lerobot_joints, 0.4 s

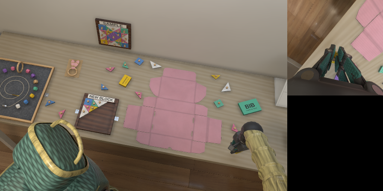R joints 147 53 7 108 -66 -53 -112, 650 -510 894, 1 -1 -100, 70 72 0, 11. Torso joints 606. Base. Camera 22 -312 2251, 42 22 -88, 51 -86 3
{"j1.pos": 147.1, "j2.pos": 52.9, "j3.pos": 6.6, "j4.pos": 108.3, "j5.pos": -65.9, "j6.pos": -53.1, "j7.pos": -112.1, "grip.pos": 9, "t1.pos": 605.9, "forward.pos": 0.0, "left.pos": 0.0, "turn_left.pos": 0.0}

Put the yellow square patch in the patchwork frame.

{"j1.pos": 146.7, "j2.pos": 47.7, "j3.pos": 10.0, "j4.pos": 120.3, "j5.pos": -69.1, "j6.pos": -48.5, "j7.pos": -106.4, "grip.pos": 6, "t1.pos": 606.5, "forward.pos": 0.0, "left.pos": 0.0, "turn_left.pos": 0.0}
